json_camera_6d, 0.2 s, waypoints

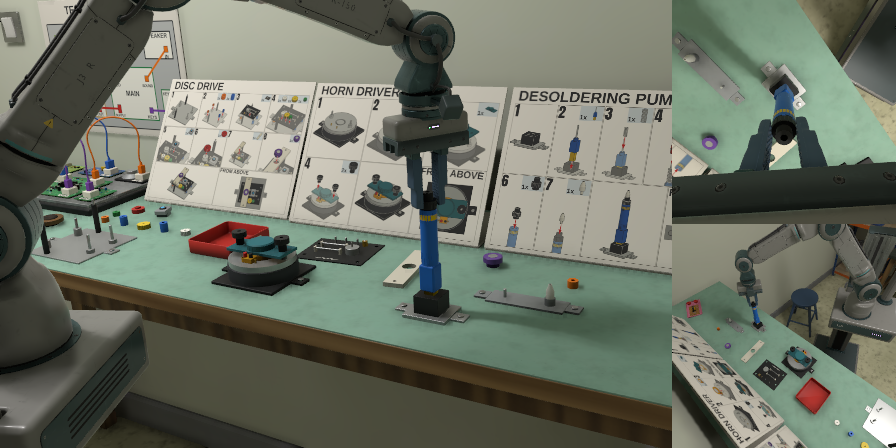R 131 -38 1126, 7 94 33, -92 19 -34, 24. Base. Camera 518, -8 -94 -32
{"arm": {"position": [0.131, -0.038, 1.126], "rotation": [0.377, 0.277, -0.884, -0.923, 0.187, -0.335], "gripper": 0.024}, "base": [0.000, 0.000, 0.000]}

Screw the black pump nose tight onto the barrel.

{"arm": {"position": [0.131, -0.038, 1.126], "rotation": [-0.109, 0.327, -0.939, -0.991, 0.040, 0.129], "gripper": 0.016}, "base": [0.000, 0.000, 0.000]}
